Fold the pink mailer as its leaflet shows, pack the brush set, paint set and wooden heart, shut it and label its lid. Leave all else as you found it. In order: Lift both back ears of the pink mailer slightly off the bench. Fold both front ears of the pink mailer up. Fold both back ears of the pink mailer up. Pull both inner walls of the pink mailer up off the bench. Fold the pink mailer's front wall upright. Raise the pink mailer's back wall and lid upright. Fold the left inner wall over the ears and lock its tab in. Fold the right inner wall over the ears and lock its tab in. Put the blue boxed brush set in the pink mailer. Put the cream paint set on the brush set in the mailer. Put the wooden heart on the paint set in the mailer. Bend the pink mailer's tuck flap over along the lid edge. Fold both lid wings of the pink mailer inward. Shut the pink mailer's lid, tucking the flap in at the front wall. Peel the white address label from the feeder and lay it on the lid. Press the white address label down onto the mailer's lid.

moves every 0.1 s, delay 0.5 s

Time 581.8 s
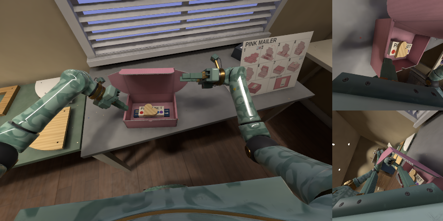C556 R514586346400501496499577564058e578601278 L453621331557582502582443502000e390580265 E494556

R507500502493504500500e502503495
R514501503484508499500
R518502505473514498500
R519502507465519497500
R519505509460521497500e525502479
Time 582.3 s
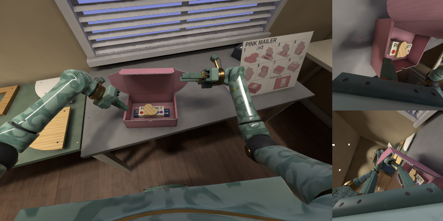C556 R514586346400501496499578563058e578601278 L453621331557582502582443502000e390580265 E494556

R517508511460521497497e524497485
R515510513459522497500e524492493
R514512515459522497497e524488500
R512514515459522497500e522484508
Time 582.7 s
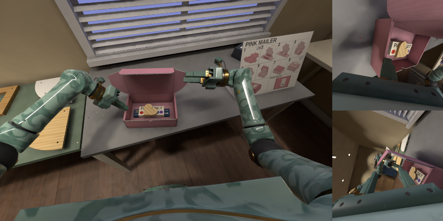C556 R518587347400504507506589545058e582602274 L453621331557582502582443502000e390580265 E494556

R510515515460522497497e519481514
R509515515459522497500e515478520
R509515514459522497497e510476525
R509514514459522497500e504474530
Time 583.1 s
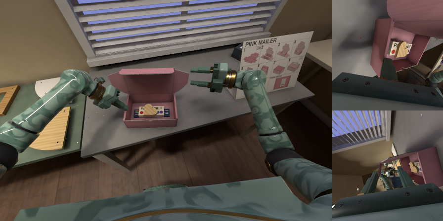C556 R526589351407520532516597485055e592601268 L453621331557582502582443502000e390581265 E494556

R507512514459522497497e498473533
R505509514459522497500e491471537
R502506514461521497497e485471537
R499503516474514498500
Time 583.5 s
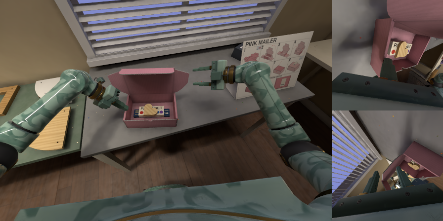C556 R530595358421546540506571430049e600593273 L453621331557582502582443502000e390580265 E494556

R496501516
R485500511498501499500
R474500504
R476500500
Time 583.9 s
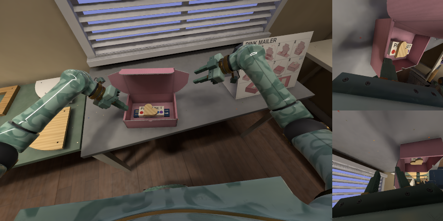C556 R533601363435571528481521404043e600582286 L453621331557582502582443502000e390581265 E494556

R487500500
R496500500
R498500500
hold
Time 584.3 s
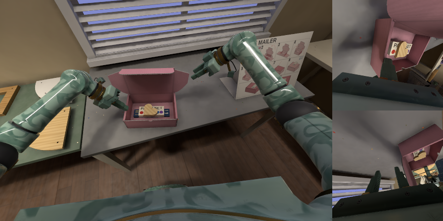C556 R531602369440578518469499405040e593576296 L453621331557582502582443502000e390581265 E494556

hold
R501500489500499500510
R502500479501499501521
R499500474501498502500
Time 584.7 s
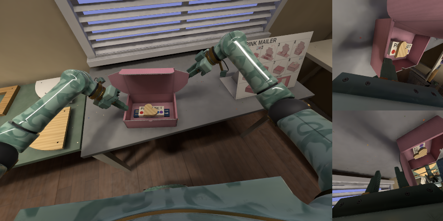C556 R524602369440578519469499405040e589577297 L453621331557582502582443502000e390581265 E494556

R494500475501496503509
R486500479501494505500
R480500482501492508500
R472500487501489510500
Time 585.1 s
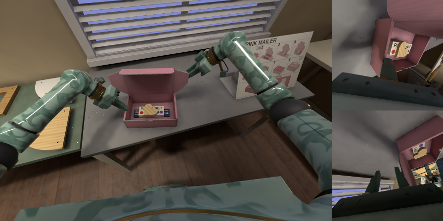C556 R524602368440578518469499405047e590577296 L453621331557582502582443502000e390581265 E494556

R467500492502488511500
R465500497501487512500e473512505
R466500500501488512483
R469500503500489511500
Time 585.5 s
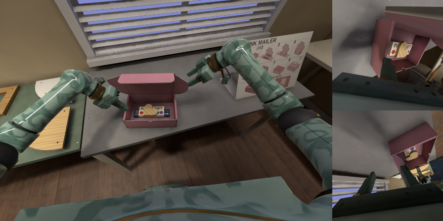C556 R522602358436575517474500403069e595580291 L453621331557582502582443502000e390581266 E494556

R474500504500491509472
R481500502500495505500
R489500500500498502500
R495501499
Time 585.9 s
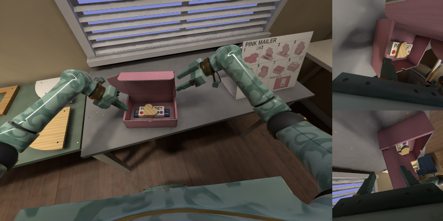C556 R510602354424564506491499400069e589585291 L453621331557582502582443502000e390580266 E494556

hold
hold
R499500501500501500497
R499500501500500500490
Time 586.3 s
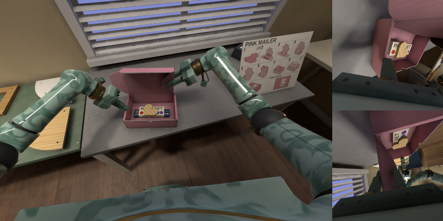C556 R500602354416554496504499400030e579586294 L453621331557582502582443502000e390581265 E494556

R499500500500500500500
R500500500500500500509
L498504499
L490496499
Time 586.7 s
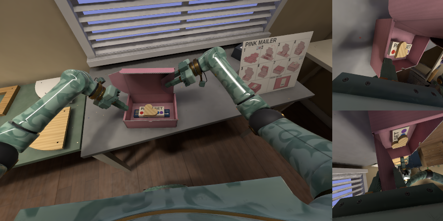C556 R498602354416554495505499400030e578586295 L453621331557582502582443502000e390581265 E494556

L482487500498497501500
L477481505492487498500
L478480510486477496500
L480482517481469495500
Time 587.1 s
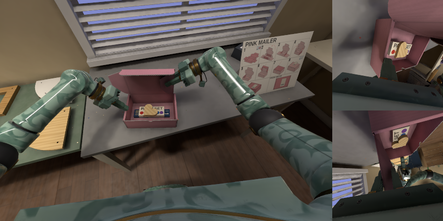C556 R498602354416554496505499400021e578586295 L453621331557582502582443502000e390581265 E494556

L482484521479466494510
L483486523478465494508
L483487523478464494509
L483486523478464494500
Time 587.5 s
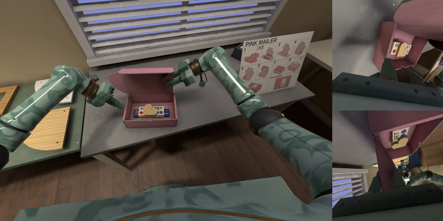C556 R499602354416554495505499400030e578586294 L448617332557582502581443511000e387577264 E494556

L483487523479465494513
L482487524479464494500
L483488524478464494508
L485488526478464494500
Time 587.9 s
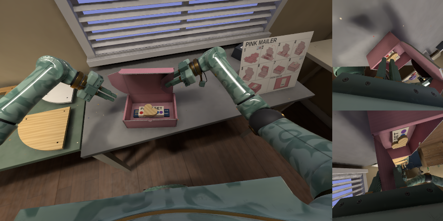C556 R498602354416554495505499400030e578586294 L440610340562579507559448562006e385571267 E494556

R500500500500500500490 L489491528480467494508
R500500502501501500490 L496495529486477496500
R500500504502502500490 L505498528493488498500
R500500503501502500490 L520499518498495500500
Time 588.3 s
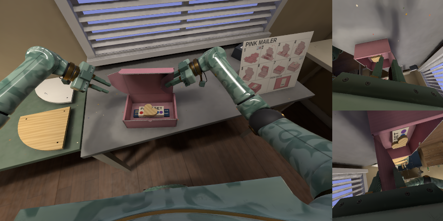C556 R498602354416554495505499400030e578586294 L432605350562577515513470595024e384566270 E494556

R500500501500501500492 L530499504500499500510
R500500499500500500495 L522499487
L508500477501500500511
L503500473501502499500
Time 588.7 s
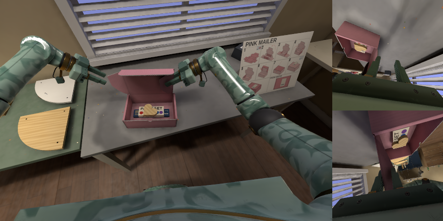C556 R498602355416554496504499400021e578586294 L427601362560577522468498595040e389560277 E494556

L508500474501504497509
L515500478502507495500
L521500482502509493500
L527500488502511490500
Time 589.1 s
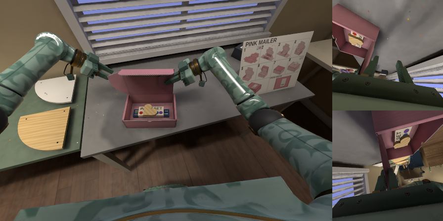C556 R498602355416554497503500400008e578586294 L436601364559577522464501593049e392560280 E494556

L533500493502513489500
L535500498502514489500
L535500501502514489483
L530499504501511489500
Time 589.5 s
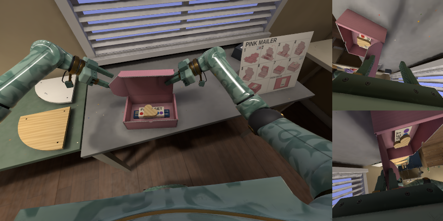C556 R498602355416554496505500400009e578586295 L440601355563575522468500595069e386563273 E494556

L525499505500509491472
R499500500 L517499502500505495500
L511500500501502498490
L505500501500500500488
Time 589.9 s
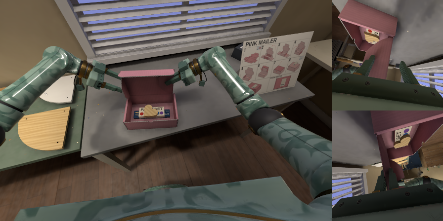C556 R499602355416554496505500400008e578586295 L452602351576564512485500599069e390568275 E494556

L503500503500500500500
L502500503
hold
hold
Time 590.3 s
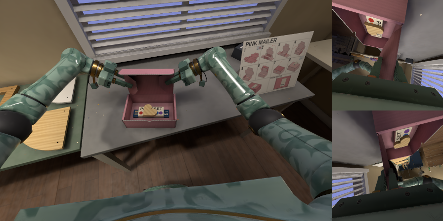C556 R499602355416554497503500400008e578586294 L462601353584554501498501600031e400570281 E494556

R499500498503501500500 L500500498502500500500
R499502490514501500500 L500502490514500500500
R499504480526501500500 L500505481527500501500
R500508475533501500500e513536456 L499508476534500501500
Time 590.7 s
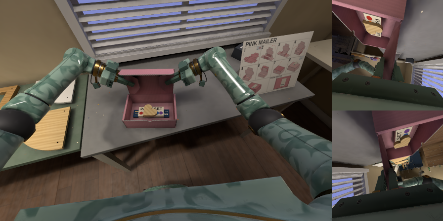C556 R499602355416554497503500400008e578586294 L463601354584554501499501600019e401570282 E494556

R500511475535501500500 L499510477535500500500
R500514478535501500500 L500513479535500500500
R500517479534500500500 L500515480534500500500e497533452
R499520481534500500500 L500518481534500500500e507535453
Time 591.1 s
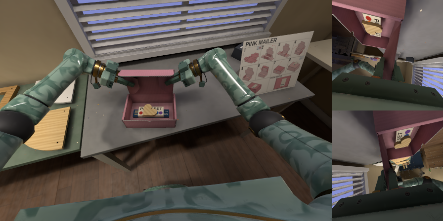C556 R498602354415553502503508400008e579588292 L463602352584553505499493600019e399572279 E494556

R500521483532500500500 L500519484533500500500
R500517488524500500500 L501516489526499500500
R500512493515500500500 L501511494516499500500
R500507497507500500500 L501505498508500500500
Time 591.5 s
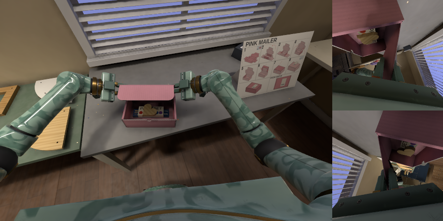C556 R499605344415545528502554416008e584602273 L463606343584546529500447585019e390584261 E494556

R500503499500500500500 L501500500501501500500
R500495504489500500500 L501493504490501500500
R500489507479500500537 L501487507479500499526
R500491505474500500500 L500487507474499500500
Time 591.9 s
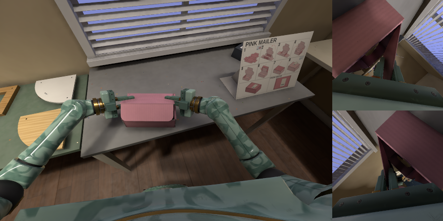C556 R499612338415528544501585448008e582610253 L464613337584529546500415553019e394597243 E494556

R500495501473500500540e503490526 L500491503474500500540
R500496498475500500537 L500495498475500500535
R500496496478500500540 L500496496478500499535
R500494498481500500528 L499495499481500500500
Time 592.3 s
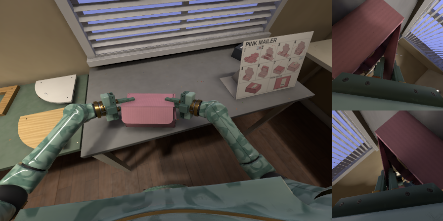C556 R498612338415528544502586449008e582610253 L464613337584528546500415552019e394597243 E494556

R503492501485500500500 L497492501485500500500
R516486499491500500500 L484486498491500500500
R531480493 L469481491
R542475488e536487491 L458475487
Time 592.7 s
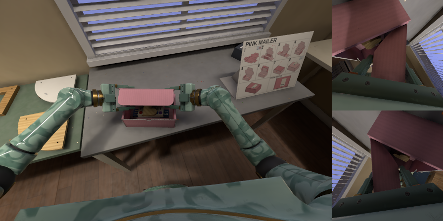C556 R498610339415542531502561421080e584606264 L464609338584543533500439579080e389588253 E494556

R544475488501500500485e536486488 L457472489502503501500
R534486493e526489489 L475467501512514509500
R521498498501498500483 L494462515522527518500
R511509501504494497500 L506459523527535521500
